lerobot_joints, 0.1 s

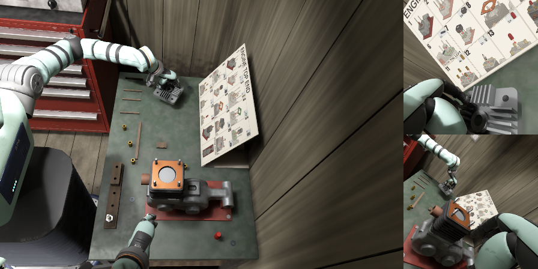R joints 60 43 6 111 136 -130 37, 475 -183 1081, 8 19 -98, 37 91 21, 49, tips 12 -3 105, 13 82 105, 6 37 62. L joints 19 68 0 108 72 -90 70, 512 455 862, 0 0 -100, -94 -35 0, 31, tips 13 -9 105, 14 -69 106, 6 -37 54. Torso joints 188. Base. Camera 512 -331 1797, 12 51 -85, 99 -2 13
{"right_j1.pos": 59.5, "right_j2.pos": 43.1, "right_j3.pos": 6.4, "right_j4.pos": 111.4, "right_j5.pos": 135.6, "right_j6.pos": -130.1, "right_j7.pos": 37.1, "right_grip.pos": 61, "right_thumb_x.pos": 12.4, "right_thumb_y.pos": -2.9, "right_thumb_z.pos": 104.7, "right_index_x.pos": 12.7, "right_index_y.pos": 81.5, "right_index_z.pos": 105.3, "right_middle_x.pos": 5.5, "right_middle_y.pos": 36.6, "right_middle_z.pos": 62.2, "left_j1.pos": 18.8, "left_j2.pos": 68.0, "left_j3.pos": -0.4, "left_j4.pos": 107.8, "left_j5.pos": 71.6, "left_j6.pos": -89.5, "left_j7.pos": 70.2, "left_grip.pos": 39, "left_thumb_x.pos": 12.8, "left_thumb_y.pos": -8.8, "left_thumb_z.pos": 104.6, "left_index_x.pos": 14.3, "left_index_y.pos": -68.8, "left_index_z.pos": 105.6, "left_middle_x.pos": 5.5, "left_middle_y.pos": -36.9, "left_middle_z.pos": 54.1, "t1.pos": 187.8, "forward.pos": 0.0, "left.pos": 0.0, "turn_left.pos": 0.0}

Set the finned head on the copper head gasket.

{"right_j1.pos": 59.4, "right_j2.pos": 43.0, "right_j3.pos": 6.5, "right_j4.pos": 111.4, "right_j5.pos": 135.6, "right_j6.pos": -130.1, "right_j7.pos": 37.0, "right_grip.pos": 61, "right_thumb_x.pos": 12.6, "right_thumb_y.pos": -2.7, "right_thumb_z.pos": 104.8, "right_index_x.pos": 12.7, "right_index_y.pos": 81.7, "right_index_z.pos": 105.3, "right_middle_x.pos": 5.5, "right_middle_y.pos": 36.4, "right_middle_z.pos": 62.7, "left_j1.pos": 23.2, "left_j2.pos": 69.3, "left_j3.pos": -1.3, "left_j4.pos": 112.5, "left_j5.pos": 77.8, "left_j6.pos": -94.9, "left_j7.pos": 71.2, "left_grip.pos": 21, "left_thumb_x.pos": 14.7, "left_thumb_y.pos": -34.0, "left_thumb_z.pos": 100.1, "left_index_x.pos": 15.7, "left_index_y.pos": -43.4, "left_index_z.pos": 100.3, "left_middle_x.pos": 5.5, "left_middle_y.pos": -37.4, "left_middle_z.pos": 53.2, "t1.pos": 188.0, "forward.pos": -0.1, "left.pos": 0.1, "turn_left.pos": 0.0}
